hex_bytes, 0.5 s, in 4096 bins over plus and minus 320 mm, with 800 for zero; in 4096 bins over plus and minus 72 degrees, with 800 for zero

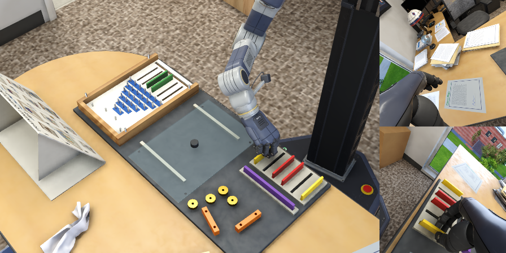R 174 1146 891, 3 100 -2, 67 -4 -74, 2, tips 15 38 124, 24 55 125, 6 55 125, -10 40 64, -21 39 58. L 497 776 638, 0 100 0, 58 0 82, 96, tips 15 12 123, 21 -106 124, 4 -106 125, -13 -107 122, -28 -104 102. Base. Camera 1189, -3 76 65, 100 4 0

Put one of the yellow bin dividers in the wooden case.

7FD806715800800800FFF8018067FD7FE7F67F87FE7F67FA8017FF7E68048077F1800800800800800800000800800800800800800800800800800800800800800800800800800
